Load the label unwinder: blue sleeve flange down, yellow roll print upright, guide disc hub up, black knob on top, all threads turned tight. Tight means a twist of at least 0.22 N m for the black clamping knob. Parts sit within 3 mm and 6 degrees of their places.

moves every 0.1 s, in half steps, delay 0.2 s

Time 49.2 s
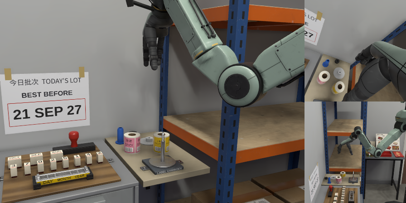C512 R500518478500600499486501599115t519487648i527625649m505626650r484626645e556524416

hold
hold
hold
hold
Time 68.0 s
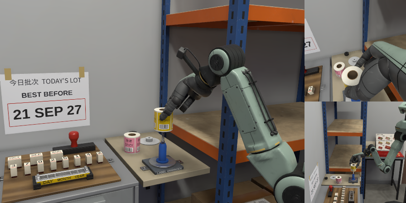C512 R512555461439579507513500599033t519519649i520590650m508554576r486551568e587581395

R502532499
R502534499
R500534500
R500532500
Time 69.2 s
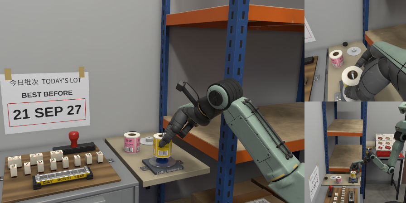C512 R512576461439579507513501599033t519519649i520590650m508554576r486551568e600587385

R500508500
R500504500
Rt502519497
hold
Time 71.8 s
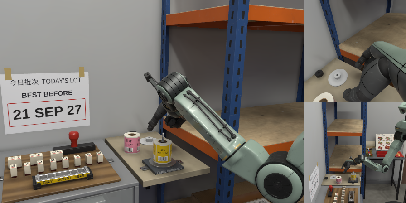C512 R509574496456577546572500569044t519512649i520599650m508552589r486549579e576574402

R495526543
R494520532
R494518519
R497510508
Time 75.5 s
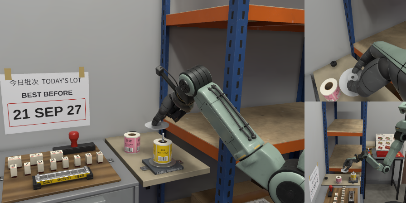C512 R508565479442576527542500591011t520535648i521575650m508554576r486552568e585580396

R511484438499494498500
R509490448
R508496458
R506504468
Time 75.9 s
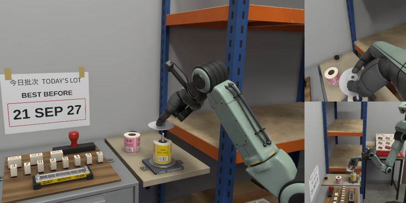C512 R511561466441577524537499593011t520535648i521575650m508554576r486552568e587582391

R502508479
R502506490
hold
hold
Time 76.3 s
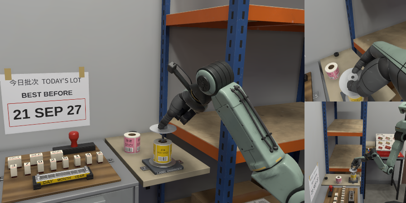C512 R512562461441577524537499593011t520535648i521575650m508554576r486552568e589584388

hold
R501504502496498505500
R503506501493498508500
R503508501t504514497
R500510500
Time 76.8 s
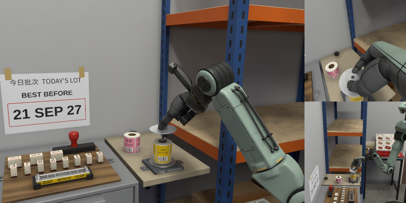C512 R512563461439576522536502593011t520535648i521575650m508554576r486552568e590584388

R499510498
R499508498
R500510500
R500512500t501515496
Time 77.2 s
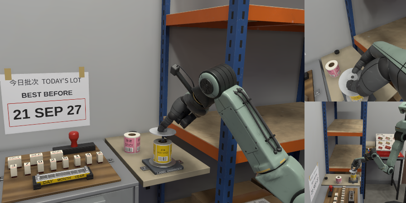C512 R512565461438575521536504593011t522535649i521575650m508554576r486552568e591585387

R500512500
R500512500
R500514500
R500516500
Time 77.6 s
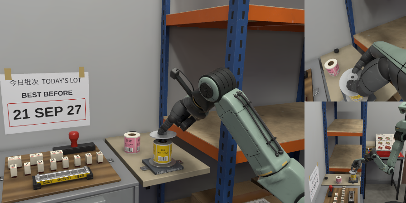C512 R512567461438575521536504593011t521535648i521576650m508554576r486552568e593585386

R500514500
R500512500
R500510500
R500506500
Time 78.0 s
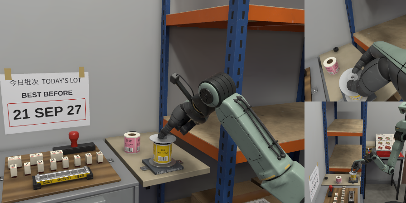C512 R512570461438575521536504593011t520535648i521576650m508554576r486552568e595586385

R500502500
hold
hold
R500500500500502500500t501507498i501493498
R500500500500504500500t500499500i500499500
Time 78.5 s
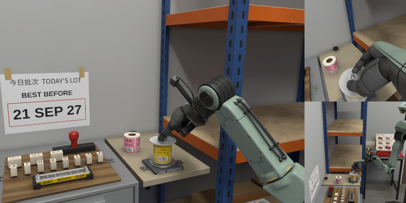C512 R512572461438575521536504593011t520535648i521576650m508554576r486552568e595586385

Ri500501500
R500500500498502501500
R500500500498504501500t501500500i500501500
R500498500500504500500t500499500i500501500
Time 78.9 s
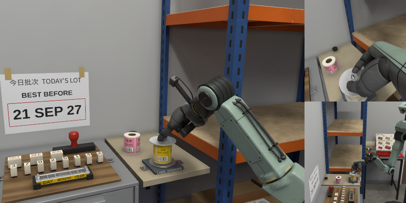C512 R512572461438575522537504593014t520533649i521577650m508554576r486552568e595586385

R499480503502504499500t500495500i499505500m500500501r500500501
R497460511500506500500t500492500i499509500m500499506r500498505
R488452533499508498500t500490500i499511500m500498509r500497508
R478460558501512497500t499494500m500498509r500497508
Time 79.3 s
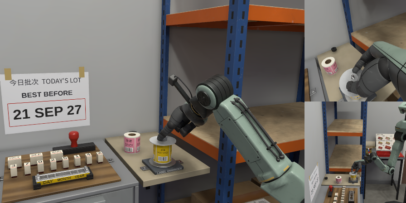C512 R512569461439575524540504591018t520530649i521581650m508554577r486552568e591585387

R471484580501516497500m500500507r500499506
R466510592500518496500
R466524596500520496500r500500502
R465532594501522497500m500500501
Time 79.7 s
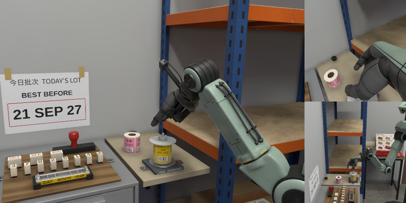C512 R507563475443577530549503587030t519522649i520590650m508552588r486548578e579578397

R468534591501522497500
R467534589501520497500
R469534585503516496500
R472534582504514498500
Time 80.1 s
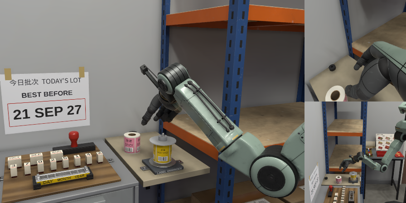C512 R500570496450578537562502578030t519522649i520590650m508552589r486548579e570569406

R475530574502510499500
R476528564500506500500
R482526552
R484524539
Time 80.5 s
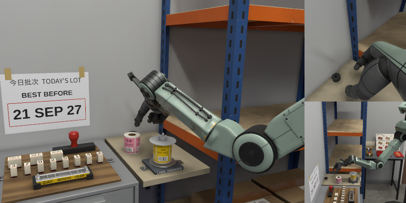C512 R493577514456579542569500572030t519522649i520590650m508552589r486548579e564559415

R488520529
R491518518
R496510509
hold
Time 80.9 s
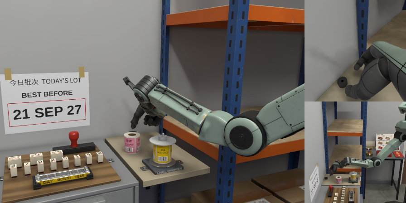C512 R490582522456579543570501572030t519522649i520590650m508552589r486548579e561554419

hold
R490518507t500502500i499498500
R480534517t500503500i500497500
R475540522t501508499i501492499m500500498r500500498
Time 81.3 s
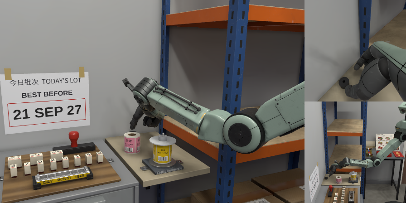C512 R490583523456579543570500572030t519522649i520590650m508552589r486548579e561553420

R479538520t500501500i500498500m500500501r500500501
R484528517i500501500
R488520511i499503500
R494510505
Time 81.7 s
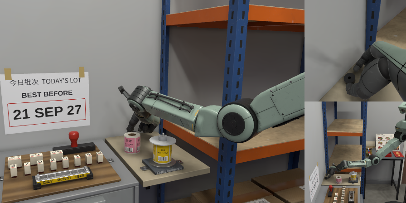C512 R485591527456579543570500572023t520527648i520586650m508552589r486548579e556545424

hold
hold
hold
Rt500502500i500499500
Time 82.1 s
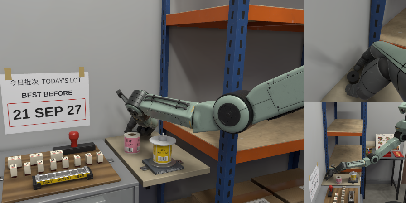C512 R484593529456579543570500572026t520525649i519588650m508552590r486548580e555543425

Rt500506500i500496500
hold
Rt500505500i500496500
Rt500504500i501496500
Rt500504500i501496500
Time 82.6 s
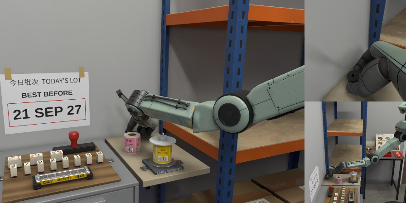C512 R484593528456579543570501572018t520531649i520584650m508552590r486548580e556543425

Rt500504500i501495500
Rt500503499i500496499m500500499r500500499
Rt501508498i501492498m500500496r500500496
Rt501512497i501488497
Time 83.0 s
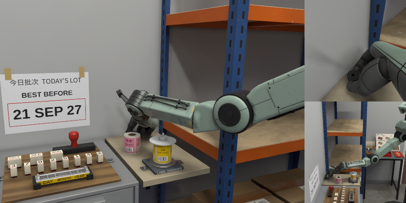C512 R484593528456579543570500572015t520533649i521582650m508552590r486548580e556543425

Rt501512497i501489497m500500496r500500496
Rt501513497i501488497m500500496r500500497
Rm500500496r500500497
Rm500500496r500501497
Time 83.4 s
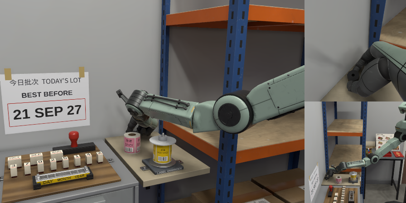C512 R484593528456579543570500572014t520534648i520581650m508553585r486548575e556543425

Rm500500496r500501497
hold
R500492500m500500497r500501497e500494500
R500480500e500482500
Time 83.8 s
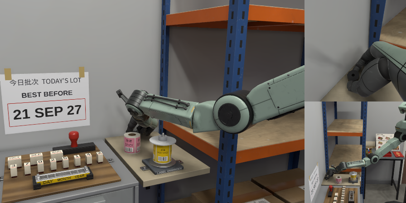C512 R484593528456579543570500572014t519534648i520581650m508553579r486549571e556543425

R500468500m500501497r500501497e500468500
R502456499e502462499
R502446499e502460499
R500452500e500458500
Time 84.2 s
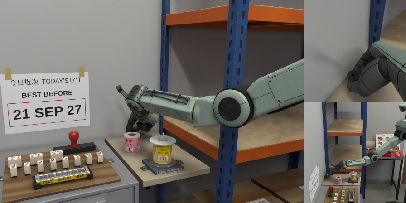C512 R483586529456579543570501572014t519534648i520581650m509554576r486551568e556537424

R500460500e500460500
R500462500e500462500
R500460500e500462500
R500460500e500460500
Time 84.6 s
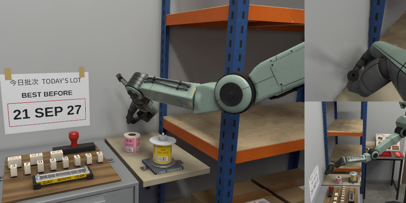C512 R484577528456579543570501572014t519534648i520581650m509554576r486551567e556528424

R502460499e500460500
R500458500e500458500
R500460500e500458500
R500462500e500460500
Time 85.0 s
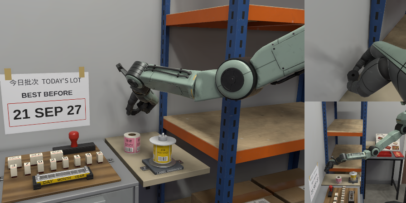C512 R484568528456579543570501572014t519534648i520581650m509554576r486551567e556519424

R500462500e500462500
R500466500e500462500
R500476500e500462500
hold
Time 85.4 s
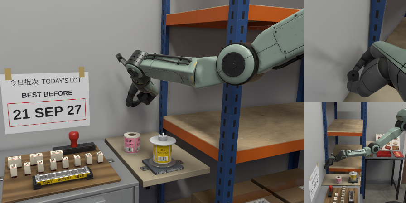C512 R483560528456579543570501572014t519534648i520581650m509554576r486551567e556511424

hold
hold
hold
hold
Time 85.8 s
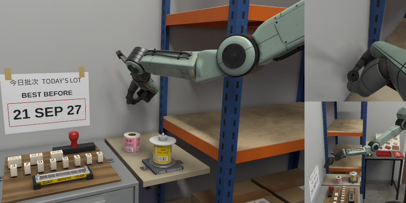C512 R483559528456579543570500572014t519534648i520581650m509554576r486551567e555508425

R509496482500496500500
R515496468500494500500
R521498458500490500500
R521494453500486500500
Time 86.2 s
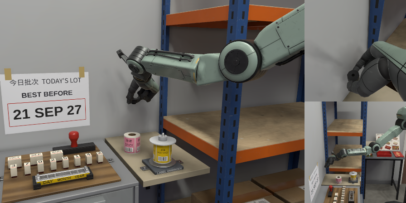C512 R485558525455579542568501573014t519534648i520581650m509554576r486551567e559515421

R524498450500486500500t503513497r500501500
R525498447500484500500
R526498442500478500500
R530494435500474500500
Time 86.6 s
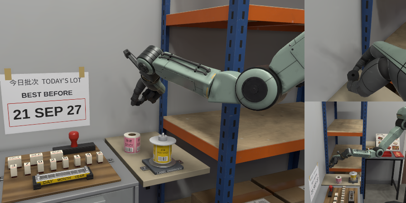C512 R490557514451579536560500580014t520534649i520581650m509554576r486551567e568529413

R533494429500470500500
R536494421500466500500
R538494416500464500500
R539494410500462500500
